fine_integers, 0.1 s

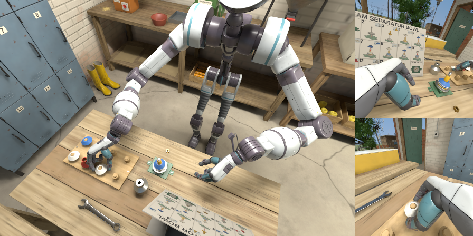R 856 -385 37, 52 23 -82, 45 -89 3, 35, tips 21 19 153, 21 94 155, 9 54 83. L 679 81 93, -1 -70 -71, -100 1 0, 19, tips 21 -30 153, 22 -85 155, 9 -54 93. Base. Camera 1013 90 899, -56 -23 -79, -40 92 2
85576,-38488,3685,-28212,-6814,-8908,3469,2138,1925,15322,2138,9426,15457,870,5441,8320,67914,8058,9332,17531,-17740,7153,1913,2108,-3031,15318,2243,-8541,15490,877,-5427,9272,0,0,0

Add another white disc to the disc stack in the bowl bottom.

85603,-38391,5085,-28212,-6814,-8908,2007,2133,2354,15296,2186,9012,15404,867,5439,8373,67891,8028,9334,17531,-17739,7154,1913,2120,-3024,15321,2221,-8515,15483,875,-5425,9281,0,-2,2
